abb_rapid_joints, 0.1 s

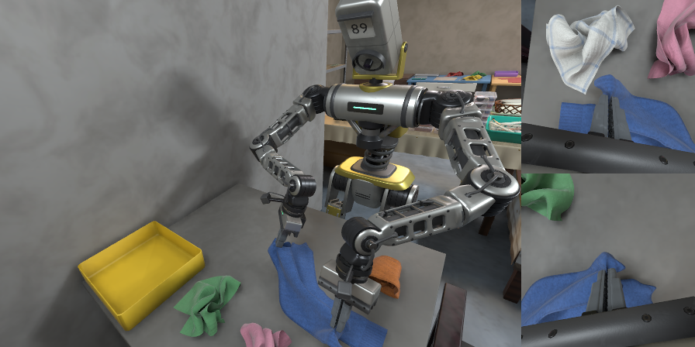R joints 63 15 -81 84 45 -97 112, 491 -71 84, 24 -25 -94, -72 -70 0, 3. L joints 67 29 -77 67 58 -68 40, 610 188 85, 34 -1 -94, 0 -100 0, 4. Torso joints 448. Base. Camera 943 330 637, -63 -63 -45, -68 73 -8
T_ROB_R: MoveAbsJ [63.2,14.6,-80.6,83.8,45.3,-96.9,112.0], vmax, fine, tool0;
T_ROB_R: g_MoveTo 2.5;
T_ROB_L: MoveAbsJ [67.1,28.6,-77.3,67.2,58.4,-67.6,40.4], vmax, fine, tool0;
T_ROB_L: g_MoveTo 3.7;
Set_torso [447.9];
Set_base [0.0,0.0,0.0];

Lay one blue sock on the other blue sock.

T_ROB_R: MoveAbsJ [62.2,14.3,-82.5,85.7,44.9,-96.8,114.9], vmax, fine, tool0;
T_ROB_R: g_MoveTo 3.6;
T_ROB_L: MoveAbsJ [65.5,31.7,-78.4,71.7,57.5,-66.7,42.6], vmax, fine, tool0;
T_ROB_L: g_MoveTo 4.0;
